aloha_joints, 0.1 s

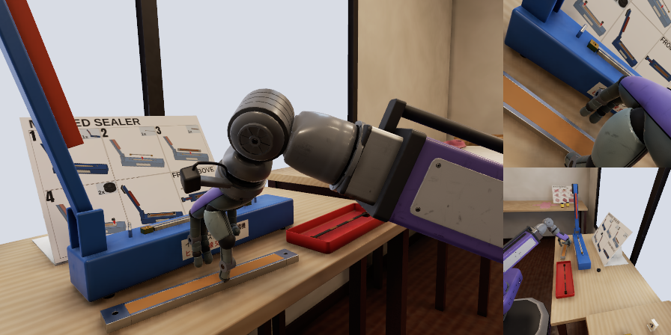R joints -44 112 18 -28 -87 45, 492 326 33, 0 -1 -100, 100 -9 0, 48, tips 15 16 122, 24 79 123, 6 79 123, -8 31 79, -18 33 70. Torso joints 346. Base. Camera 111 574 236, 75 -65 -13, -66 -75 -4
[-0.773, 1.960, 0.018, -0.480, -1.517, 0.780, 0.52, 0.015, 0.016, 0.122, 0.024, 0.079, 0.123, 0.006, 0.079, 0.123, -0.008, 0.031, 0.079, -0.018, 0.033, 0.070, 0.346, 0.000, 0.000, 0.000]

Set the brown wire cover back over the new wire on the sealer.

[-0.774, 1.929, 0.011, -0.482, -1.488, 0.796, 0.52, 0.015, 0.016, 0.122, 0.024, 0.079, 0.123, 0.006, 0.079, 0.122, -0.008, 0.031, 0.078, -0.018, 0.033, 0.071, 0.346, 0.000, 0.000, 0.000]
